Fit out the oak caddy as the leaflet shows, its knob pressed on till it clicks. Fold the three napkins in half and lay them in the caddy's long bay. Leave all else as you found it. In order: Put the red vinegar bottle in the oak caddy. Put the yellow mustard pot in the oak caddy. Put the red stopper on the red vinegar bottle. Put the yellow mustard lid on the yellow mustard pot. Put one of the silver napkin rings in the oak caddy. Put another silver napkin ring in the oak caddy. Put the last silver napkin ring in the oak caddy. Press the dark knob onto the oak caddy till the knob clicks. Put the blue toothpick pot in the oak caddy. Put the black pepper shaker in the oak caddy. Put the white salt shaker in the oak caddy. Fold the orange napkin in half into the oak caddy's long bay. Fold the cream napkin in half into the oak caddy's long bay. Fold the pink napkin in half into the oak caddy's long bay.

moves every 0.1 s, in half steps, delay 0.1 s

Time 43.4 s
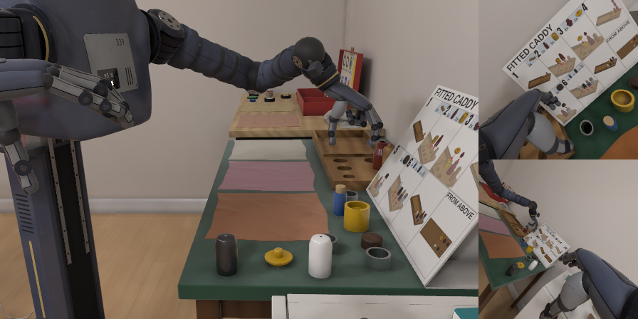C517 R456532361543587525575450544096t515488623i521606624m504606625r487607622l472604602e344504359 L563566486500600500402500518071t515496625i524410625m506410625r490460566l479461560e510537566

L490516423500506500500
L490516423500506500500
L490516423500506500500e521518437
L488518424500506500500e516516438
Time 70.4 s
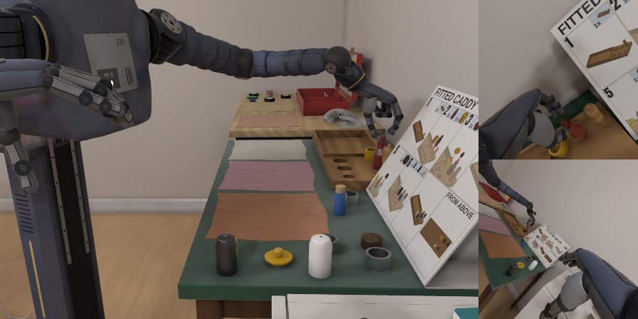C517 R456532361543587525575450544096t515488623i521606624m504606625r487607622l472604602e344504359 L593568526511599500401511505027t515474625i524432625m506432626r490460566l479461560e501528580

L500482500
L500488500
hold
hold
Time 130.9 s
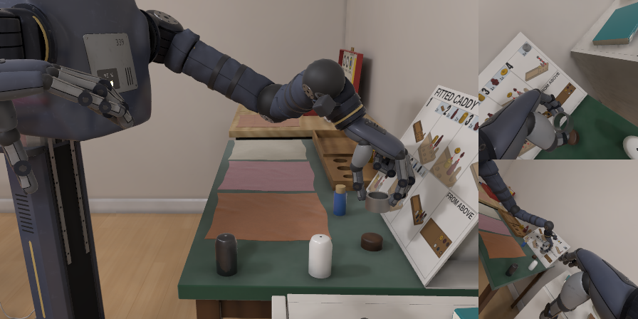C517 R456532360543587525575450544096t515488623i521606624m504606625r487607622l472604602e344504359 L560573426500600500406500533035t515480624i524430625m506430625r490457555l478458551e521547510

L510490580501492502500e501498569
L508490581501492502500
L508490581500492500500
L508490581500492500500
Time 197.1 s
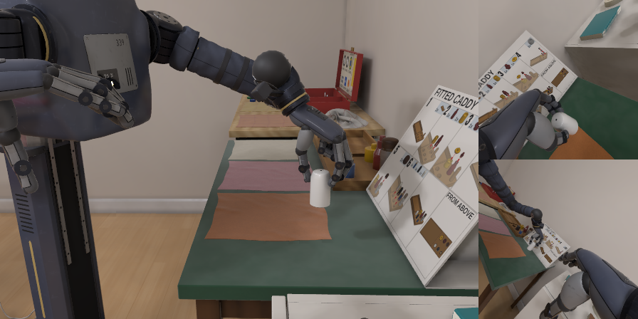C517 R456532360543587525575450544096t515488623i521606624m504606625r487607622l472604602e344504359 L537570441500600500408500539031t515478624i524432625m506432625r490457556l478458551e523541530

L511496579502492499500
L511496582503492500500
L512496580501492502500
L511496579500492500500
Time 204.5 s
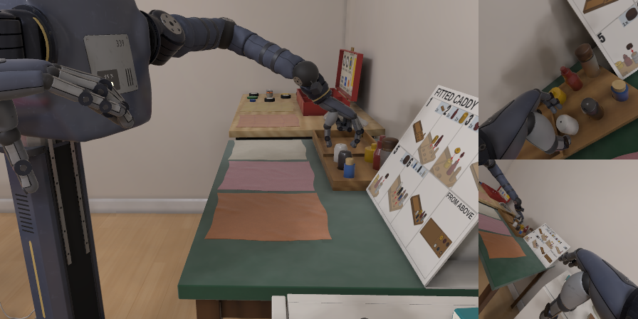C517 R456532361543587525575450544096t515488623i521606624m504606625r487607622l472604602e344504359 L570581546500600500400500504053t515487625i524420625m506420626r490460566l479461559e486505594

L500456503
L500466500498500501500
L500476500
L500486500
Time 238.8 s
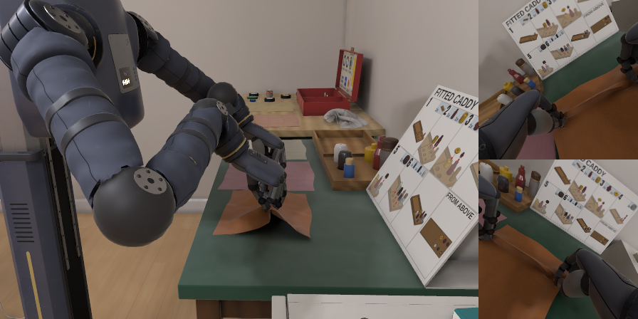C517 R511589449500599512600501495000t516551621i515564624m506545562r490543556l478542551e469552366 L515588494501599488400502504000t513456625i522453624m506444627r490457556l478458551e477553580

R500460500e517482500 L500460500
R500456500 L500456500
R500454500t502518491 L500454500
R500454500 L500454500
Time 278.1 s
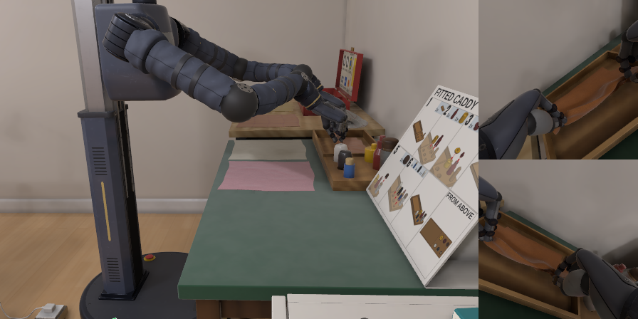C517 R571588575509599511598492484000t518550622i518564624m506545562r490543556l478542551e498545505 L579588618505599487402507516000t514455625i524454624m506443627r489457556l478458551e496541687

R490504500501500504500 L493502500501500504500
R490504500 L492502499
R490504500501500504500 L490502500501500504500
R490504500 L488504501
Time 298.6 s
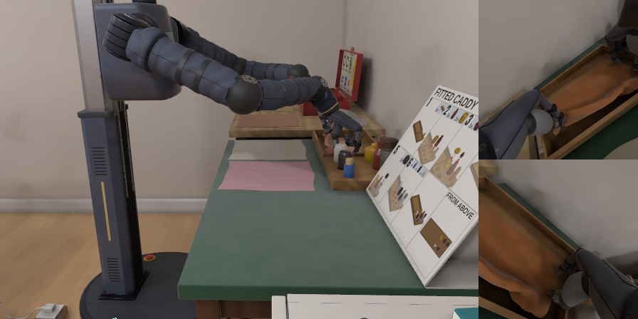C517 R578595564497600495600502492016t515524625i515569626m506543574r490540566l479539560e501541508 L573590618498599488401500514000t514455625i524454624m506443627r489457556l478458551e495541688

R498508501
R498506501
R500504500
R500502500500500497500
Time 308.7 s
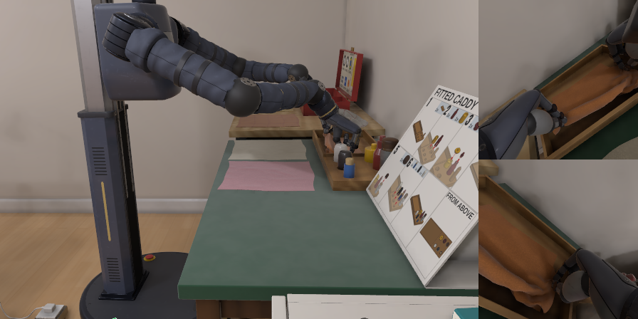C517 R579597565501600495600499492000t515540623i517552624m507545563r490542556l478542551e500542508 L573590618498599488401500514000t514455625i524454624m506443627r489457556l478458551e495541688

Rt504524489
hold
hold
hold
Rt506521491
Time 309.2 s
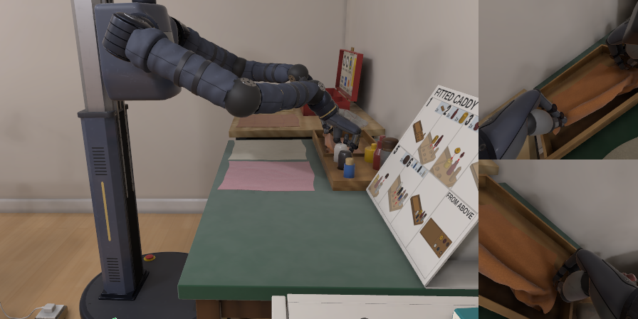C517 R578597565500600495600499492000t512543622i518549623m507545563r490543556l478542551e500543508 L573590618498599488401500514000t514455625i524454624m506443627r489457556l478458551e495541688

Rt504499503i499503503m499499511r500498510l501497508
Rt504499503
Rt504501502i499501502
Rt503505500i500497499
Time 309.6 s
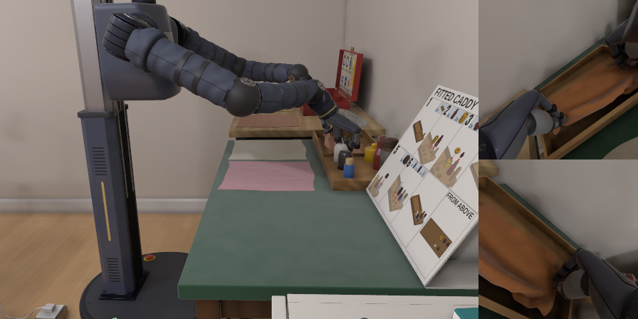C517 R578597565501600495600499492000t512541624i517551625m506543573r490540565l479539558e500542508 L573590618498599488401500514000t514455625i524454624m506443627r489457556l478458551e495541688

Ri501495499
Rt504510497i501490497m500500499r500500499
Rt506520492i504480492m500500497r500500497l500501498
Rt507529486i506471485l501500497
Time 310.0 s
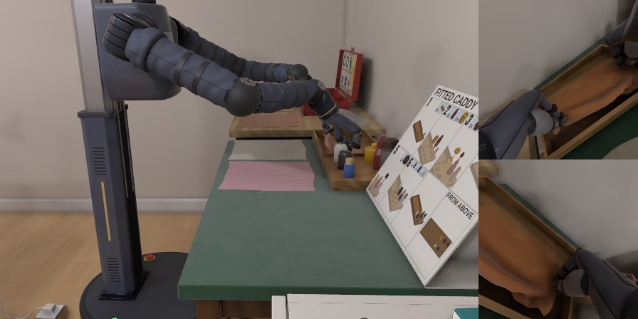C517 R578597565500600495600499492000t511542625i517551625m506544573r490541565l479539559e500542508 L573590618498599488401500514000t514455625i524454624m506443627r489457556l478458551e495541688

Rt507531486i506472484m500500497r500500497l501500497
R500508497498500501500t508531487i506473485m500500497r500500497l501501497
Rm500500497l500500498
Ri503485491m500500497r500500497l500500498
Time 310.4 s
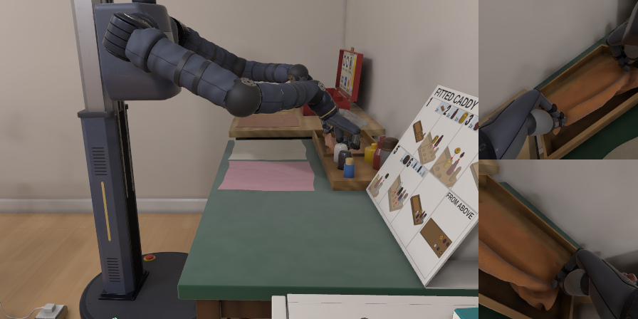C517 R578597565500600495600500492000t508551621i519538620m506545570r490541561l479540555e500542508 L573590618498599488401500514000t514455625i524454624m506443627r489457556l478458551e495541688

Rr500500497l500500498
Rm500500497l500501498
Rr499501498l500501498
Rm500500497r499501498
Rl500501499
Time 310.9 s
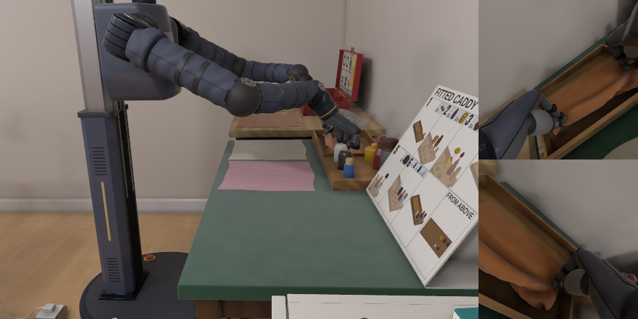C517 R578597565500600495600500492000t508552622i519539621m506547569r490541557l479540552e500542508 L573590618498599488401500514000t514455625i524454624m506443627r489457556l478458551e495541688

Rm500500497r500501499l500501499
hold
Rr500501499l500501499
Rr500501499
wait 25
R502498499
R502492496
R505486496
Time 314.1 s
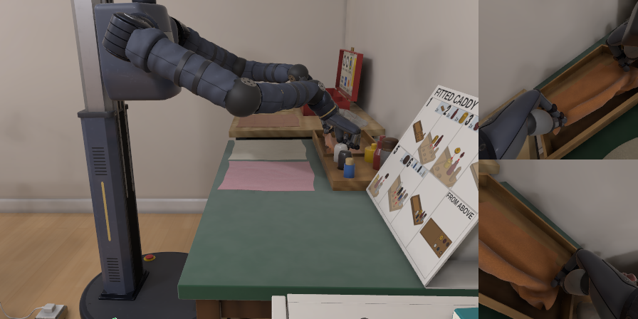C517 R578597565500600494600500492000t508552622i519539621m506548567r490543556l478542551e500542508 L573590618498599488401500514000t514455625i524454624m506443627r489457556l478458551e495541688

R504482499
R501480502
R500484500
Rt507492503i498512505m501498499r500500501l501499501
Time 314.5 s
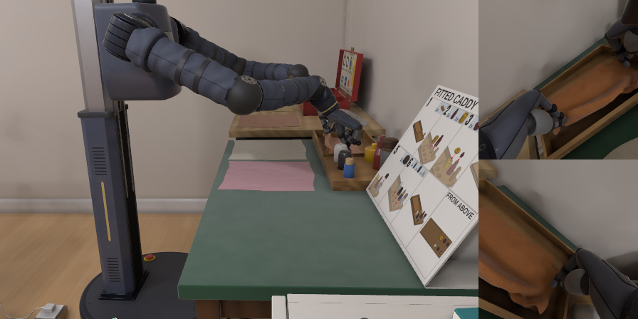C517 R579593564500600495600500492000t508552622i519539621m506548567r490543556l478542551e501541508 L573590618498599488401500514000t514455625i524454624m506443627r489457556l478458551e495541688

R500498500t507491503m501496501r500499504l501498504
R500500500m500496503r500498507l501498506
Rt509510496i501493497m500498501r500499503l500499503
Rt508507498i501497499m500500497r500501497l500501498
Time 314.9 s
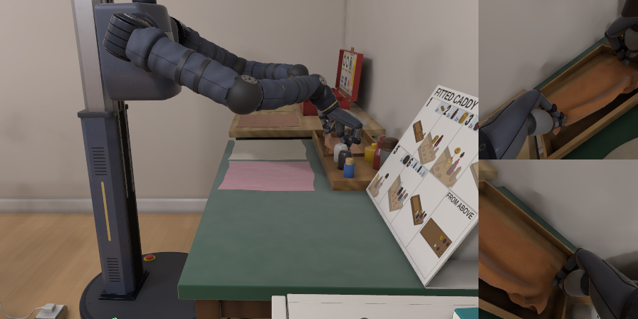C517 R579593564500600495600500492000t507548622i518542622m506544568r490541561l479540555e501541508 L573590618498599488401500514000t514455625i524454624m506443627r489457556l478458551e495541688

Rt506494502i499509503m500500497r500500497l501501498
Rm500499500r499500500l501500500
Ri499509503m500499504r500499504l500499503
Ri500508503m500500505r500499505l500499504
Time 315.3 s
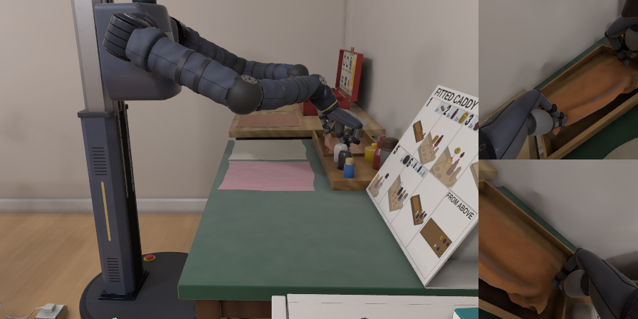C517 R579593564500600495600500492000t508547622i519543623m506544567r490541559l479540554e501541508 L573590618498599488401500514000t514455625i524454624m506443627r489457556l478458551e495541688

Rt505496502m500500505r500499505l500499504
Ri500508503m500500504
Rr500500502l500500502
hold
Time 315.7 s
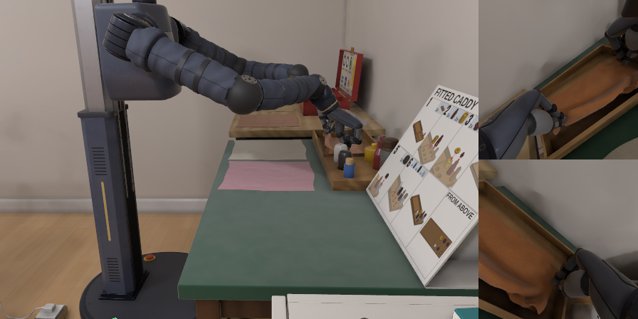C517 R579593564500600495600500492000t508547622i519544623m506543573r490540565l478539559e501541508 L573590618498599488401500514000t514455625i524454624m506443627r489457556l478458551e495541688

Ri501507502
Rt504495501
Rt504500500i502503501
Rm500500498r500500498l501500498
Rt503500500m500500497r500500497
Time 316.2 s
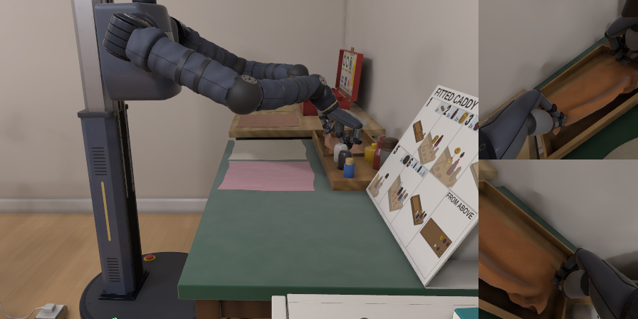C517 R579593564500600495600500492000t509547622i520545623m506543574r490540565l478539559e501541508 L573590618498599488401500514000t514455625i524454624m506443627r489457556l478458551e495541688

Rm500500497r500500497l501500497
Rm500500497r500501498
Rr500501498l500501498
Rm500500498
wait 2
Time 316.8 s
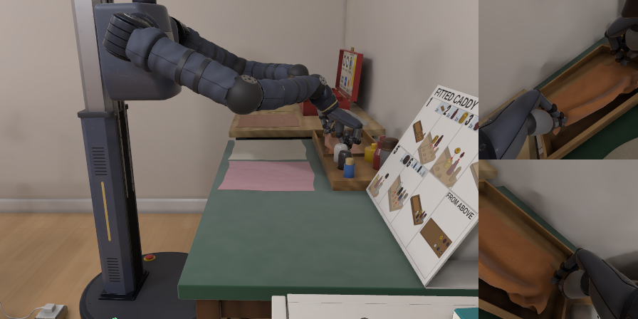C517 R579593564500600495600500492000t509548621i521545623m506543569r490541561l479540555e501541508 L573590618498599488401500514000t514455625i524454624m506443627r489457556l478458551e495541688

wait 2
Rt502498501i501503502
R504498499500500497500t502493502i501507503m500500502r500500501l500499501
R507498500500500493500t502487502i500513504m500500504r500499503l500499503
R510500497498500491500t501484501i499515502m500500506r500498503l500499504
R512500499499500488500t501489501i498511501r500499503
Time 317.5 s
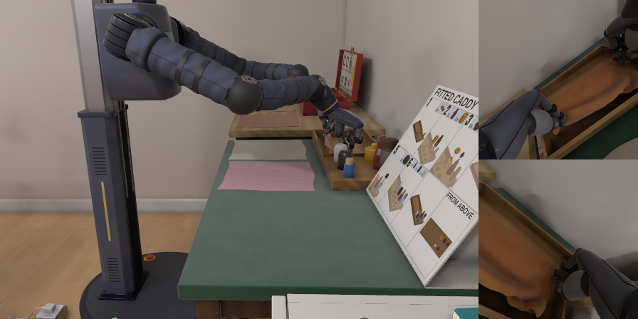C517 R580593564503600494600497492000t511539623i522554627m506543571r490540563l478539557e501541508 L573590618498599488401500514000t514455625i524454624m506443627r489457556l478458551e495541688

R514500499500500487500t501494500i497506499
R516502498499500488500t502498501
R516502498499500488500r500501501
R514504499499500488500t502500501i499500500
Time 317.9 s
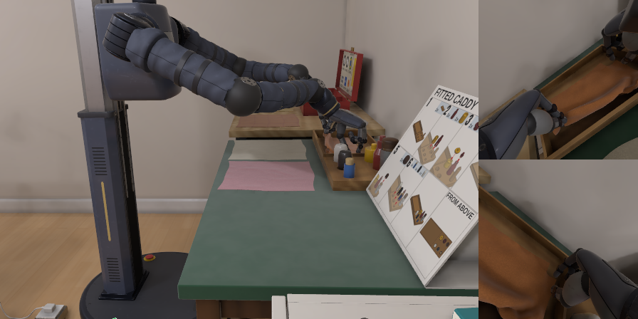C517 R584593564511599494599488492007t512531623i518562626m506543575r490540565l478539559e500542508 L573590618498599488401500514000t514455625i524454624m506443627r489457556l478458551e495541688

R516506498500500490500i498500499
R514506499500500493500t501501500
R512504499500500493500t501501500
R509504498i499500500
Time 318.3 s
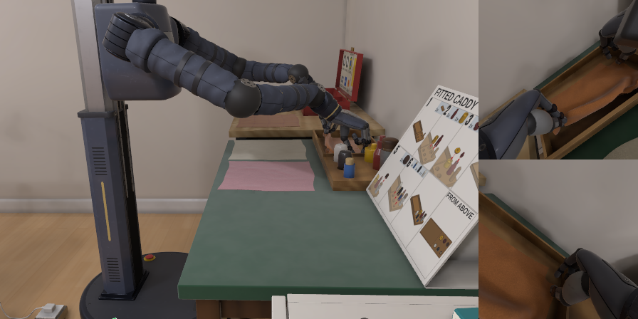C517 R587594564518598493598482492006t514531624i517562625m506543575r490540566l478539559e500543509 L573590618498599488401500514000t514455625i524454624m506443627r489457556l478458551e495541688

R505504496500500497500
R502500499t501500500
hold
hold
R500500500
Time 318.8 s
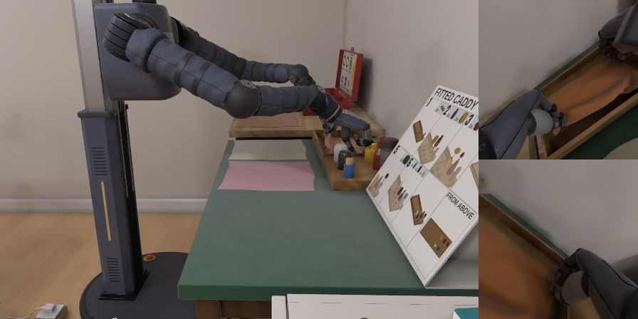C517 R588595563520598494598480492006t515532624i516562625m506543575r490540566l478539559e500543509 L573590618498599488401500514000t514455625i524454624m506443627r489457556l478458551e495541688

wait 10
R497504500
R497506500
R497506500
R497504500
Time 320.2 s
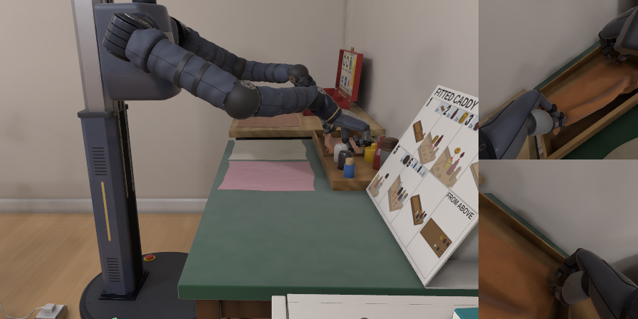C517 R588595563520598493598480492006t515532624i516562625m506543575r490540566l478539559e499544509 L573590618498599488401500514000t514455625i524454624m506443627r489457556l478458551e495541688

R496504501
hold
R500502500
Rt500499501
R500502500
Rt500498501
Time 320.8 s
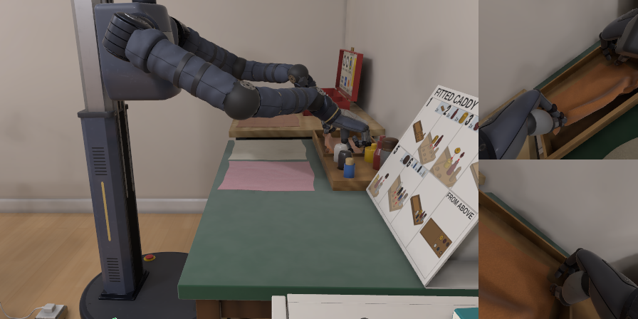C517 R587596563520598494598480492004t515533624i516562625m506543575r490540566l478539559e499544509 L573590618498599488401500514000t514455625i524454624m506443627r489457556l478458551e495541688

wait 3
Rt500497501
R502504499
R503504500
R503506500
R506506501499498498500t501497500
R508506501
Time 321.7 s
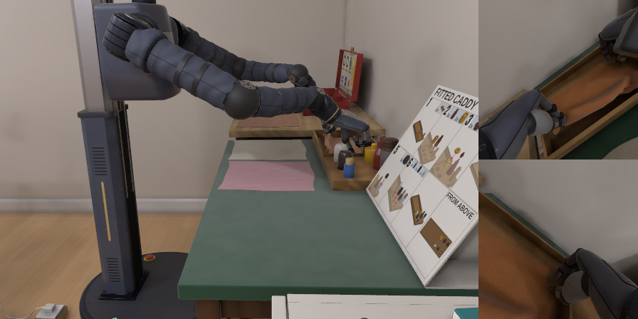C517 R588596564520598494598479492006t514532625i516562625m506543575r490540566l478539559e499544509 L573590618498599488401500514000t514455625i524454624m506443627r489457556l478458551e495541688

R511504502500498500500
R511504502500496500500
R511504502500496500500
R510504503500496500500t502500500
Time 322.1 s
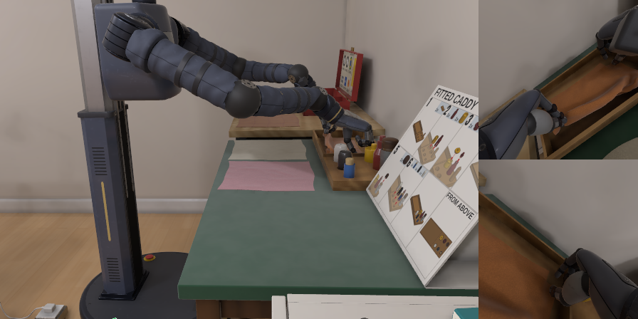C517 R590596564520598494598479495007t515530624i516562625m506543575r490540566l478539559e500544510 L573590618498599488401500514000t514455625i524454624m506443627r489457556l478458551e495541688

R510504503
R511504502500498500500t502501500
R511504502500496500500
R511504502
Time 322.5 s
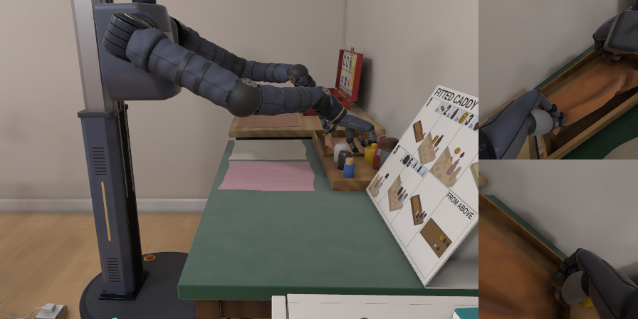C517 R592596564520598494598480497006t516531624i516562625m506543575r490540566l478539559e500543511 L573590618498599488401500514000t514455625i524454624m506443627r489457556l478458551e495541688

R511504502499496498500t500500501
R511504502
R510504503500498500500
R510504503500496500500
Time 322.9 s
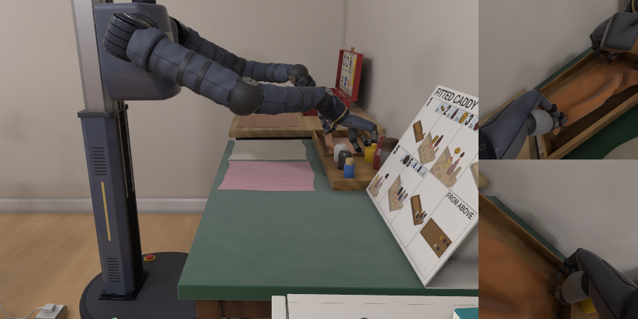C517 R594596565521598494598479499005t515532625i516562625m506543575r490540566l478539559e501542513 L573590618498599488401500514000t514455625i524454624m506443627r489457556l478458551e495541688

R511504502
R510504500
R506506501500498500500
R504504502t501499500
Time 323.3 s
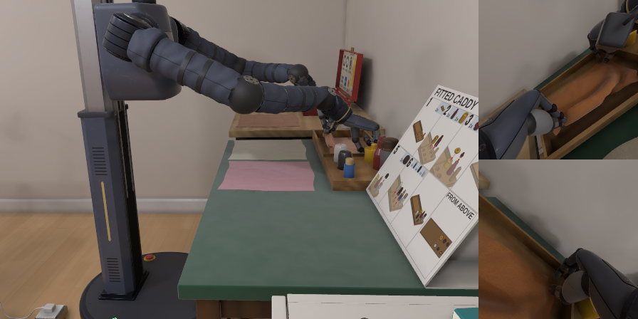C517 R596596565521598494598479501005t515532625i516562625m506543575r490540566l478539559e502542514 L573590618498599488401500514000t514455625i524454624m506443627r489457556l478458551e495541688

R503504500
Rt501499499
R502504499
hold
hold
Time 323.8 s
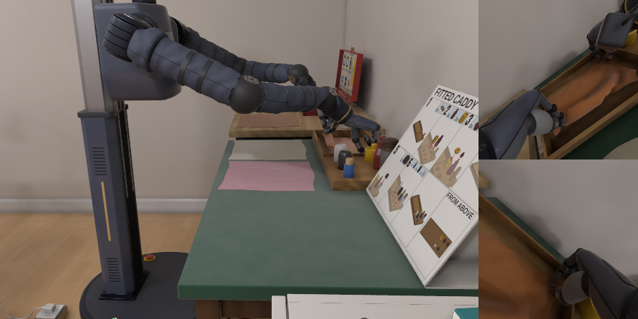C517 R596596565520598495598480501005t515532624i516562625m506543575r490540566l478539559e502542515 L573590618498599488401500514000t514455625i524454624m506443627r489457556l478458551e495541688

hold
Rt500499501
hold
hold
hold
hold
hold
hold
hold
hold
hold
Rt499498501
hold
hold
hold
hold
Rt500498500
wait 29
Rt500498500
hold
R500504500
R501504502499498498500t500498501
hold
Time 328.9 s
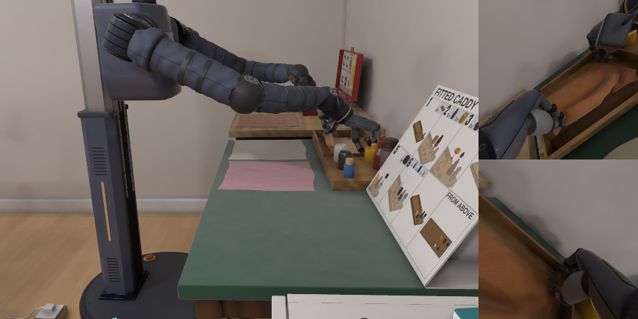C517 R596596565521598495598479502006t515532624i516562625m506543575r490540566l478539559e502542515 L573590618498599488401500514000t514455625i524454624m506443627r489457556l478458551e495541688

R502502503500496500500t500498501
R505504506500494500500
R504504509502494499500
R503504510502494499500
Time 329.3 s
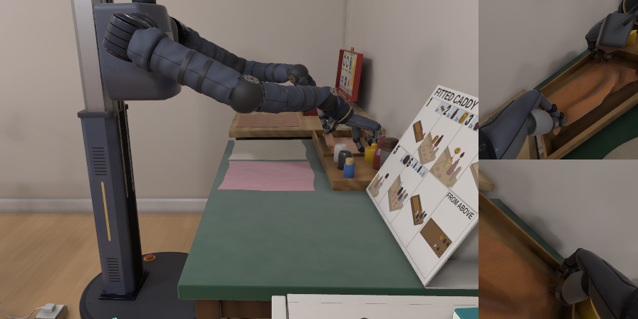C517 R597595566521598495598479505006t514531625i516562625m506543575r490540566l478539559e502541515 L573590618498599488401500514000t514455625i524454624m506443627r489457556l478458551e495541688

R504504509500494500500t502499500
R504504509500492500500
R504504509500492500500
R503504508500494500500
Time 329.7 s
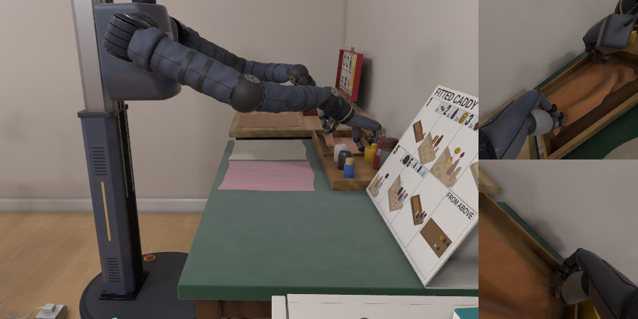C517 R598596568522598496597479510006t514531624i516562625m506543575r490540566l478539559e502541516 L573590618498599488401500514000t514455625i524454624m506443627r489457556l478458551e495541688

R504504509502494499500t503500501
R504502509502494499500
R504504509500494500500
R503504508500494500500
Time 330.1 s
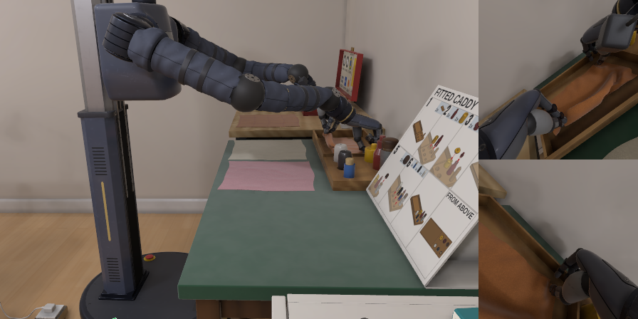C517 R598596570522598498597479514005t515532625i516562625m506543575r490540566l478539559e503541516 L573590618498599488401500514000t514455625i524454624m506443627r489457556l478458551e495541688

R503504508500494500500
Rt502498500
R504502505500496500500
R502504503
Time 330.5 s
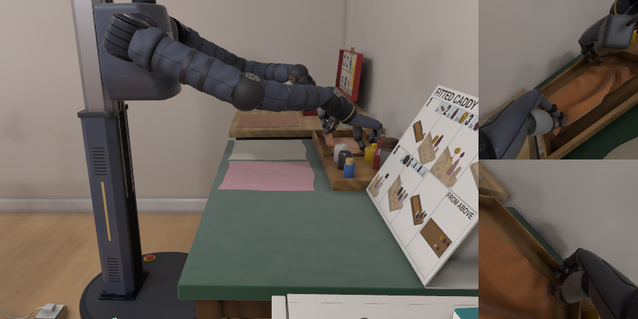C517 R599596571522598498596479517004t515533625i516561625m506543575r490540566l478539559e503540517 L573590618498599488401500514000t514455625i524454624m506443627r489457556l478458551e495541688

Rt501498500i499501500
hold
Ri499502500
Ri499503501
